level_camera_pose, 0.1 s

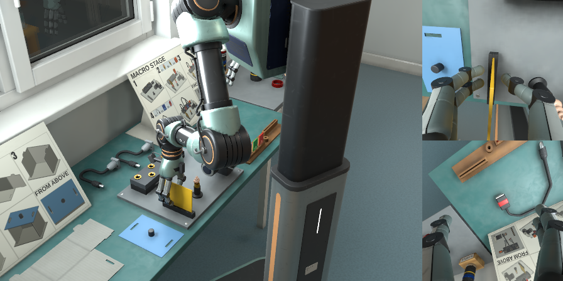R 129 805 1667, 0 100 0, -86 0 -52, 126, tips 0 -75 146, 12 74 147, -12 74 147. L -119 967 1161, -3 100 -8, 53 8 84, 26, tips 0 22 145, 12 -21 147, -12 -21 146. Base. Camera 1744, 0 55 84, 100 0 0
R532701667500600500414500448126t500500500i500500500m500500500 L470742540497600492553508584026t500500500i500500500m500500500 B500500500

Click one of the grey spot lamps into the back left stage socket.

L470742540497600492553508584030t500502500i500498500m500498500
